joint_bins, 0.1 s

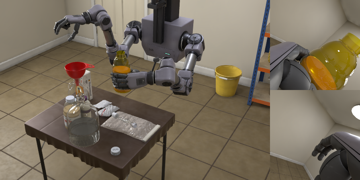R joints 75 -18 83 -47 -87 12, 659 -242 539, 55 -31 -77, 67 -38 63, 63, tips 15 8 125, 24 86 125, 5 86 125, -11 40 66, -27 38 59. L joints 63 13 77 77 -79 48, 686 139 439, -15 -98 -13, -99 16 -3, 81, tips 14 7 124, 24 -90 126, 5 -87 128, -15 -89 122, -37 -91 108. Torso joints 363. Base. Camera 1782 986 1146, -71 -49 -50, -57 82 -1

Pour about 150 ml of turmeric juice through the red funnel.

128 128 128 128 128 128 168 128 128 128 128 128 128 128 128 128 128 128 128 128 128 128 128 128 128 128 128 128 174 128 128 128 127 129 128 128 128 128 128 128 128 128 128 128 128 122 108 119
